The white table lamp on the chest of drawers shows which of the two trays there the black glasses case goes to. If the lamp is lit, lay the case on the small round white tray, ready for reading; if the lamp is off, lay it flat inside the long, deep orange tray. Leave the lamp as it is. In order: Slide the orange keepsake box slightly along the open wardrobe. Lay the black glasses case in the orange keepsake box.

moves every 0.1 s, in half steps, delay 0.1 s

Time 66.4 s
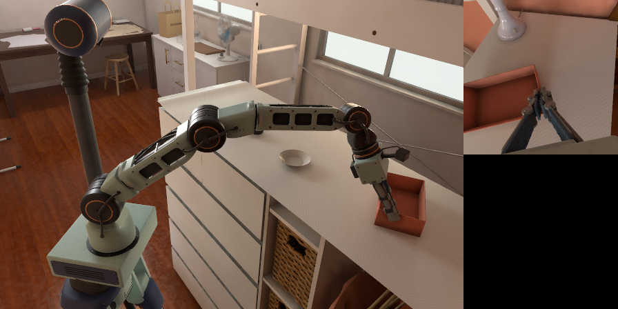C531 R603653432546586479459500409002e484598446

hold
R484500509500512500500
R467498516500524500500
R455498522500532500500
R455498522500536500500
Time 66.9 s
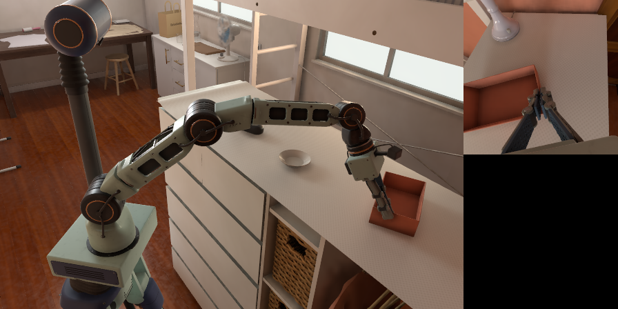C531 R600653434544586475451500413002e481596448

R461498517500530500500
R471500514501522502500
R483500507501512502500
hold
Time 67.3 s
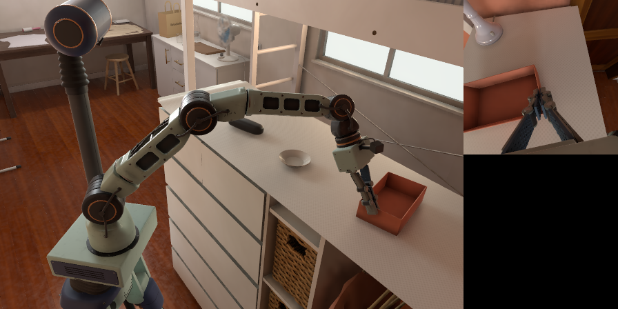C531 R591653438536586466432500427002e478592455

R500500500
hold
R500500500500500500510
hold
hold
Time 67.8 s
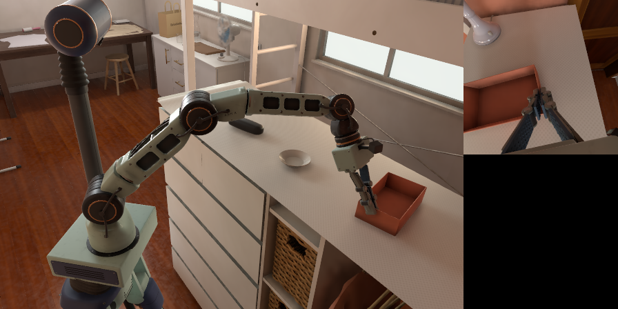C531 R591653438536587465431500427003e478592455

hold
R500496500502500499540
R496478505502500499540
R490456508500500500540
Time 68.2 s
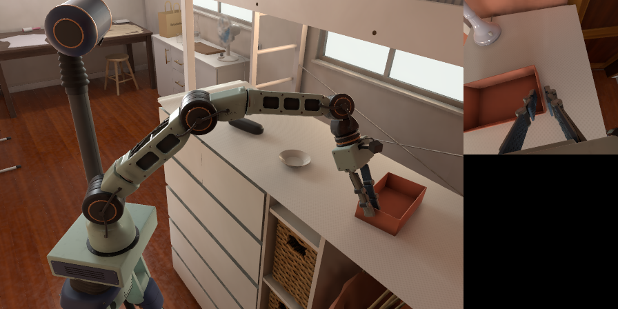C531 R591652438536587466431500428027e478592455

R485434518500500500540
R476422527504500498540
R466428546508498493540
R457442567511498492540
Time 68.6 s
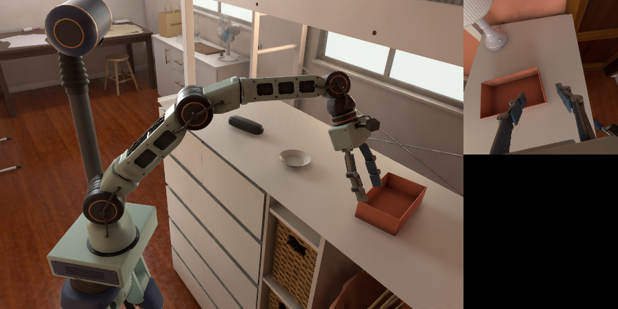C531 R587638443538587467431503427083e475589456

R450466584516496491540
R451490590520494491534
R451500590523492492500
R451500593524492494500
